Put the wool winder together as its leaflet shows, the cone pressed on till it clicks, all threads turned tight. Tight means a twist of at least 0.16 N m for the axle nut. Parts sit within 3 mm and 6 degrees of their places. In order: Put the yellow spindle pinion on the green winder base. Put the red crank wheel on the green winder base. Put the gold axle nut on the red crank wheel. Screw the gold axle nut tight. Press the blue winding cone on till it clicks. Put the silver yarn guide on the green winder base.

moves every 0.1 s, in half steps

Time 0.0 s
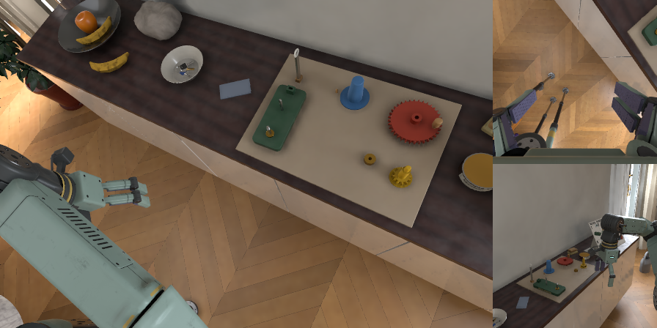C566 R403631283498600507595500530120e466600220

hold
R504502501
R514506509504506499500
R532514518509514499500
R554522527513524498500e515530473
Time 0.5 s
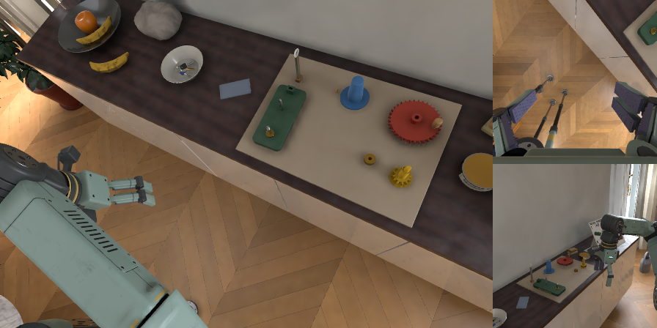C566 R406633285499600510597498526120e467601218

R577532534518532495500e520544462
R598540536523540494500e522556450
R617544534527548494500e519566437
R632546528532552491500e517576426
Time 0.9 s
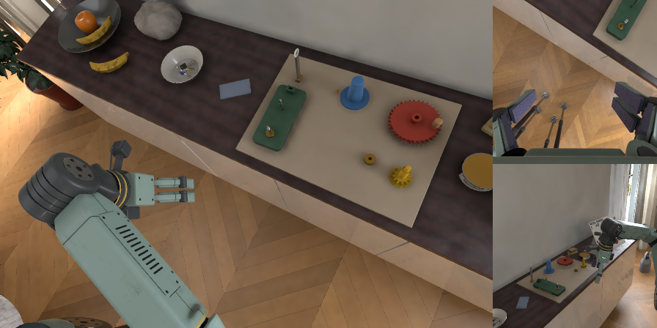C566 R426641292507597524600494497120e471612208

R641546518535554488500e510582419
R640544508535554488500e501578415
R642542495536554486500e494584419
R631536482534550485500e487584421
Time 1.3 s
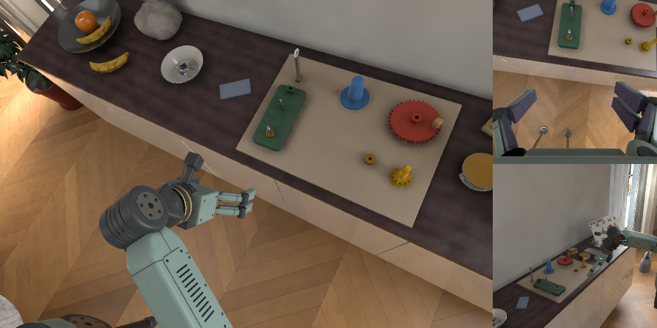C566 R452649294524589539592492462120e472629192

R621532473534548485500e479582425
R606524468532544485500
R587516468528536485500e475564446
R568512469523530488500e476554455
